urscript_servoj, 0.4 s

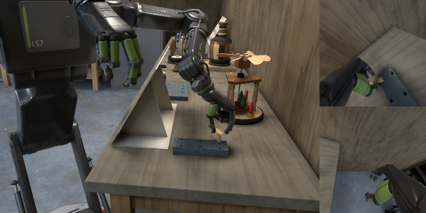R joints 101 21 -84 97 -112 81 -116, 523 5 320, 0 1 -100, 97 23 0, 45, tips 15 17 124, 24 77 126, 6 77 125, -10 40 66, -22 40 59. L joints 73 70 -99 113 36 -76 106, 445 399 65, -1 0 -100, -67 -75 0, 14, tips 15 -26 125, 15 -67 125, 6 -43 74, -10 -41 66, -21 -39 60. Torso joints 452. Base. Camera 1004 -238 464, -76 54 -36, 57 82 1
servoj([1.7626, 0.3648, -1.4732, 1.6874, -1.9554, 1.4155, -2.0182]) # right
rq_move(136) # right
set_thumb([0.015, 0.017, 0.124]) # right
set_index([0.024, 0.077, 0.126]) # right
set_middle([0.006, 0.077, 0.125]) # right
set_ring([-0.010, 0.040, 0.066]) # right
set_little([-0.022, 0.040, 0.059]) # right
servoj([1.2782, 1.2254, -1.7354, 1.9701, 0.6271, -1.3340, 1.8477]) # left
rq_move(218) # left
set_thumb([0.015, -0.026, 0.125]) # left
set_index([0.015, -0.067, 0.125]) # left
set_middle([0.006, -0.043, 0.074]) # left
set_ring([-0.010, -0.041, 0.066]) # left
set_little([-0.021, -0.039, 0.060]) # left
set_torso([0.452])
set_base([0.000, 0.000, 0.0000])

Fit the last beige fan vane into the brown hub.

servoj([1.7631, 0.3643, -1.4729, 1.6887, -1.9553, 1.4164, -2.0166]) # right
set_middle([0.006, 0.076, 0.125]) # right
set_ring([-0.010, 0.041, 0.066]) # right
set_little([-0.021, 0.040, 0.059]) # right
servoj([1.2392, 1.1791, -1.7421, 1.9322, 0.5958, -1.3211, 1.8869]) # left
rq_move(217) # left
set_thumb([0.015, -0.027, 0.125]) # left
set_base([0.000, 0.000, -0.0005])
